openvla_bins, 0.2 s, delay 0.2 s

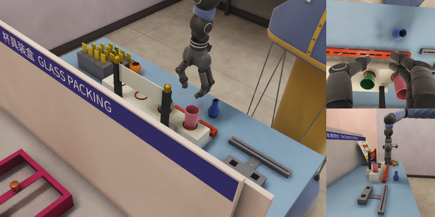R 110 -78 1319, -6 76 65, 75 46 -47, 46, tips 0 -35 176, 15 34 178, -15 34 178. Base. Camera 942, 6 -75 -65

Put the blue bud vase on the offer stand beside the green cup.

154 133 137 128 128 128 64 128 128 128 128 127 127 128 126 128 128 128 128
